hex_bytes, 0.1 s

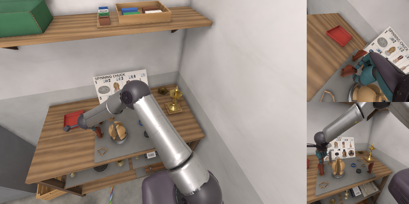R -379 751 439, 2 100 -3, -42 4 91, 9, tips 15 29 124, 15 63 126, 6 44 74, -9 40 66, -21 39 59. Camera 912, 0 75 66, 100 0 0

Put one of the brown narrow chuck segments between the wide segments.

800800800800800800F7580180E80080D7E2801800800800800800800800800800
